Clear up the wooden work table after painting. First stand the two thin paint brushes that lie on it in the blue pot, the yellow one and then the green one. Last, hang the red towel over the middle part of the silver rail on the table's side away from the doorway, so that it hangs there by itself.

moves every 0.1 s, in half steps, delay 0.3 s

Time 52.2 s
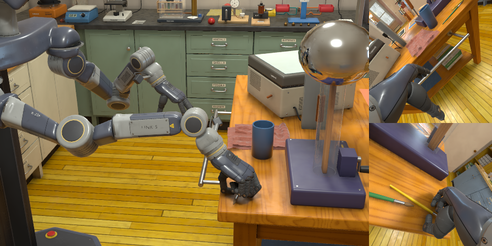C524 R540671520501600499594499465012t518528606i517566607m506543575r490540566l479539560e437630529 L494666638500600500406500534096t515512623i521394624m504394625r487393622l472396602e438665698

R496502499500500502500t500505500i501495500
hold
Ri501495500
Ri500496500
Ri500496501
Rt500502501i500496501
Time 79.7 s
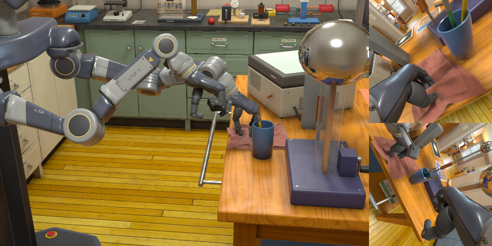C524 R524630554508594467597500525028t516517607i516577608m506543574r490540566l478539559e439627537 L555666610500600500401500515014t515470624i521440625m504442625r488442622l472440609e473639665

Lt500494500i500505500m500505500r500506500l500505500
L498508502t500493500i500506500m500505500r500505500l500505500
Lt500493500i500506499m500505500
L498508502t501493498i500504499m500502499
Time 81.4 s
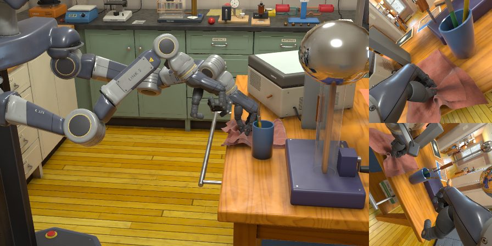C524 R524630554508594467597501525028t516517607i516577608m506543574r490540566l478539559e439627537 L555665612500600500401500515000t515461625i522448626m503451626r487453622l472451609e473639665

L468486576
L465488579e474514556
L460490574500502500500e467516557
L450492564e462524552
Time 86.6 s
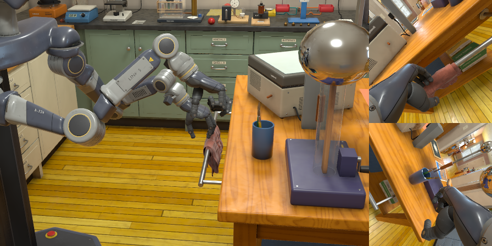C524 R524630555508594466597500525028t516517607i516577608m506543574r490540566l478539559e439627537 L518685647508600499401508515041t515482625i521425625m504426625r487425622l472424609e432672693

L488454500e518480513
L488446500e523474516
L487436502e532468516
L490426500e538462515
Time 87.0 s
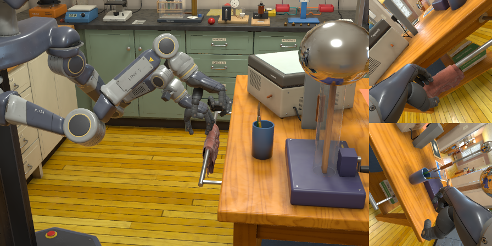C524 R524630555508594466597500525028t516517607i516577608m506543574r490540566l478539559e439627537 L517680647508600499401509515040t515481624i521426625m504425625r488425622l473424609e433671693

L492420501e542456514
L492420499e543452510
L494434499e535460506
L496456499e524472502
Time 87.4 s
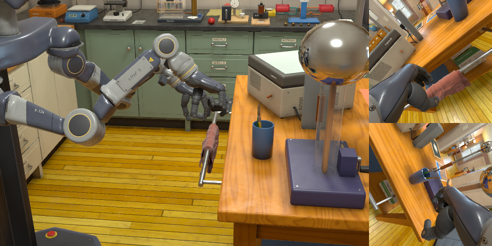C524 R524630555508594466597500525028t516517607i516577608m506543574r490540566l478539559e439627537 L515663647509600499402509515040t515481624i521426625m504425625r488425622l473424609e442662698

L496478499e512486502
hold
L498498500
hold
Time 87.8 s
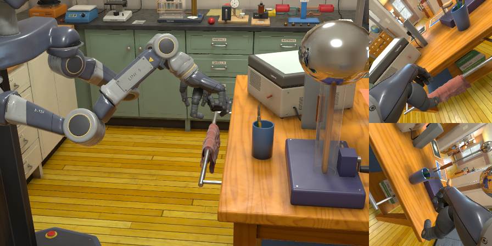C524 R524630554508594466597500525028t516517607i516577608m506543574r490540566l478539559e439627537 L514653647508600499401509515040t515481624i521426625m504425625r488425622l473424609e447656699

hold
hold
hold
hold
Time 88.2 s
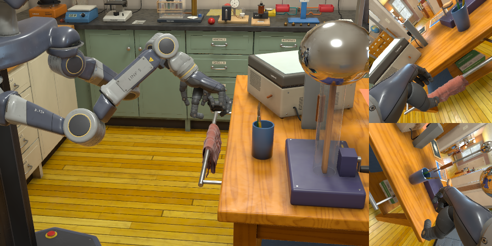C524 R524630555508594466597500525028t516517607i516577608m506543574r490540566l478539559e439627537 L514653647508600499401508515040t515481624i521426625m504425625r488425622l473424609e448655699

hold
hold
hold
hold
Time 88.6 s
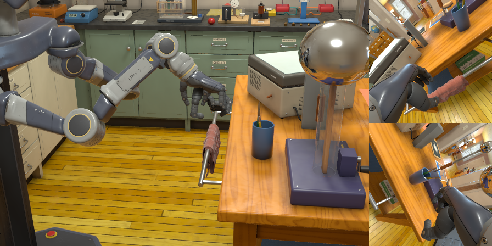C524 R524630555508594466597500525028t516517607i516577608m506543574r490540566l478539559e439627537 L514653647508600499401508515040t515481624i521426625m504425625r488425622l473424609e448655699

hold
hold
hold
hold
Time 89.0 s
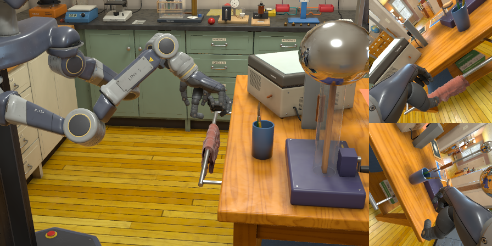C524 R524630555508594466597500525028t516517607i516577608m506543574r490540566l478539559e439627537 L514653647508600499401508515040t515481624i521426625m504425625r488425622l473424609e448655699

hold
hold
hold
hold
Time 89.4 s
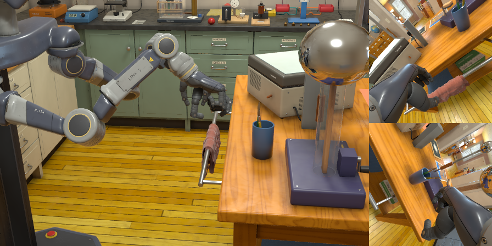C524 R524630555508594466597500525028t516517607i516577608m506543574r490540566l478539559e439627537 L514653647508600499401508515040t515481624i521426625m504425625r488425622l473424609e448655699

hold
hold
hold
hold
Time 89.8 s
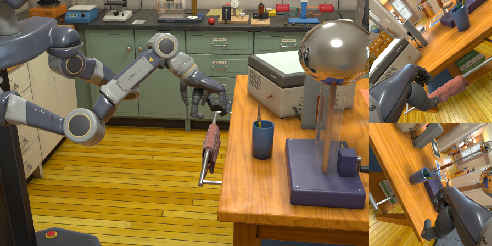C524 R524630555508594466597500525028t516517607i516577608m506543574r490540566l478539559e439627537 L514653647508600499401508515040t515481624i521426625m504425625r488425622l473424609e448655699

done
